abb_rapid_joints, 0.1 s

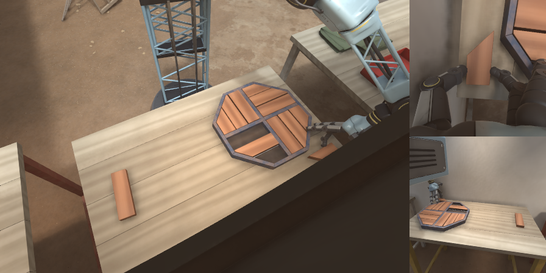R joints -31 97 30 35 125 -68 43, 751 475 831, 8 -34 -94, -95 -30 2, 49, tips 0 -35 176, 30 119 162, 0 37 178, -30 119 162. Torso joints 789. Base. Camera 983 -105 1586, -47 12 -88, 22 97 1
MoveAbsJ [-31.5,96.8,30.3,34.8,124.7,-68.2,43.2], vmax, fine, tool0;
g_MoveTo 49.3;
Set_thumb [0.0,-35.2,175.8];
Set_index [30.3,119.1,161.8];
Set_middle [0.0,37.4,178.1];
Set_ring [-30.3,119.5,161.6];
Set_torso [788.5];
Set_base [0.0,0.0,0.0];

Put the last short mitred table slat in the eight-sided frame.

MoveAbsJ [-31.3,97.0,31.1,32.9,125.6,-70.9,41.4], vmax, fine, tool0;
g_MoveTo 34.3;
Set_thumb [0.0,-9.2,166.8];
Set_index [30.3,111.1,167.8];
Set_middle [0.0,-5.6,162.0];
Set_ring [-30.3,111.5,167.6];
